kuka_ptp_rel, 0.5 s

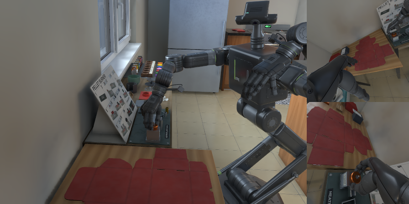R joints 91 9 -87 74 65 -58 30, 594 83 83, -1 -2 -100, 78 63 -2, 32, tips 16 22 124, 24 69 125, 6 68 125, -10 43 56, -22 42 51. L joints -43 84 100 121 96 -101 25, 328 429 334, 0 0 -100, -100 0 0, 96, tips 15 12 123, 21 -106 124, 4 -106 125, -13 -107 122, -28 -104 102. Torso joints 200. Base. Camera 922 1155 630, -27 -89 -36, -96 28 2

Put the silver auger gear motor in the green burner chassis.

R: PTP_REL {A1 -0.76, A2 -0.22, A3 -0.26, A4 -0.48, A5 -0.58, A6 0.62, A7 -0.03}
R: GRIP(17.1)
L: PTP_REL {A1 -0.06, A2 0.05, A3 -0.08, A4 -0.12, A5 -0.06, A6 0.09, A7 -0.07}
